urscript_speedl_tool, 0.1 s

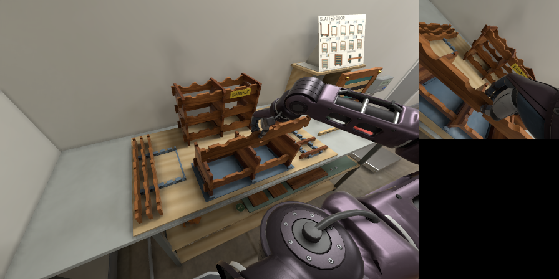R 165 327 391, 6 100 1, -40 1 92, 6, tips 13 29 104, 21 48 105, 4 49 105, -8 35 47, -18 34 43. Base. Head -42 42. Camera 1416, 0 67 74, 100 0 0

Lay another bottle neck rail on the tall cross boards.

speedl(in_tool([-0.025, 0.009, 0.076, 0.01, -0.03, 0.06]), a=5)
rq_move(255)
set_thumb([0.000, 0.000, 0.000])
set_index([0.000, 0.000, 0.000])
set_middle([0.000, 0.000, 0.000])
set_ring([0.000, 0.000, 0.000])
set_little([0.000, 0.000, 0.000])
set_base([0.000, 0.000, 0.00])
set_head([0.00, 0.00])
